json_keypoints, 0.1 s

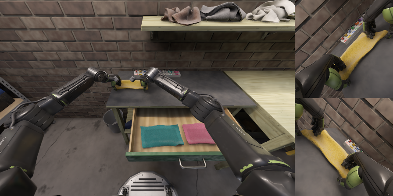R 671 28 821, 12 5 -99, 96 26 13, 36, tips 15 22 124, 21 72 125, 4 72 125, -13 73 122, -28 75 109. L 672 219 826, 14 -3 -99, -95 29 -14, 36, tips 15 -22 124, 21 -72 125, 4 -72 125, -13 -73 122, -28 -75 109. Base. Head 0 45. Camera 105 1 1279, 70 0 -71, 0 -100 0
{"right": {"points": [655.9, 22.2, 940.1, 644.3, 20.6, 817.5, 697.4, 35.1, 824.8], "thumb": [15.3, 21.7, 123.9], "index": [21.1, 72.5, 125.2], "middle": [4.1, 72.1, 124.9], "ring": [-12.6, 72.8, 121.7], "little": [-28.0, 75.2, 108.9]}, "left": {"points": [655.6, 222.0, 944.4, 645.6, 226.7, 821.7, 698.4, 210.6, 829.4], "thumb": [15.2, -21.8, 124.5], "index": [20.9, -72.5, 125.2], "middle": [3.7, -72.5, 125.0], "ring": [-12.8, -72.7, 121.9], "little": [-27.8, -75.1, 109.2]}, "base": [0.0, 0.0, 0.000], "head": [-0.001, 0.786]}

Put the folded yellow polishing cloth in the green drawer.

{"right": {"points": [656.7, 22.0, 936.6, 645.1, 20.5, 814.0, 698.0, 35.0, 821.3], "thumb": [15.4, 21.5, 123.9], "index": [21.1, 72.1, 125.2], "middle": [4.0, 72.6, 125.0], "ring": [-12.7, 72.8, 121.7], "little": [-28.0, 75.0, 108.9]}, "left": {"points": [655.5, 221.8, 941.2, 645.7, 226.6, 818.5, 698.3, 210.5, 826.3], "thumb": [15.3, -21.5, 124.5], "index": [20.9, -72.2, 125.2], "middle": [3.7, -72.3, 124.7], "little": [-27.8, -74.9, 109.2]}, "head": [-0.003, 0.785]}
